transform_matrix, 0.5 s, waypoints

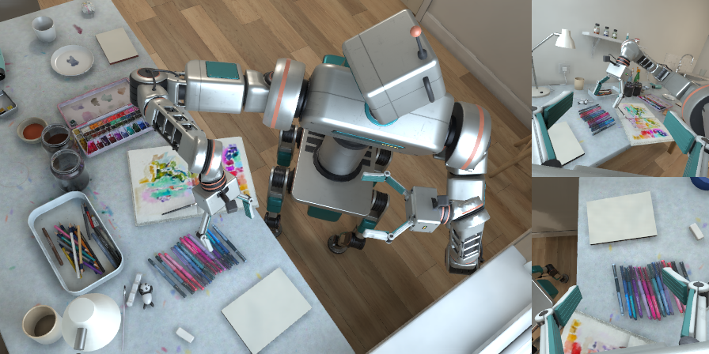R 574 -323 165, 24 34 -91, 82 -58 0, 131. L 487 -19 320, 12 -99 -7, -99 -12 -1, 144. Camera 1059 -284 1318, -50 2 -86, -19 97 13
right matrix: 0.528 0.815 0.238 0.574 0.742 -0.579 0.337 -0.323 0.413 -0.002 -0.911 0.165; gripper: 0.131
left matrix: -0.004 -0.993 0.120 0.487 -0.070 -0.119 -0.990 -0.019 0.998 -0.012 -0.069 0.320; gripper: 0.144

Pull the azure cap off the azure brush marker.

right matrix: 0.527 0.815 0.242 0.584 0.743 -0.580 0.334 -0.310 0.412 0.003 -0.911 0.101; gripper: 0.064
left matrix: -0.004 -0.993 0.119 0.487 -0.070 -0.119 -0.990 -0.019 0.998 -0.012 -0.069 0.320
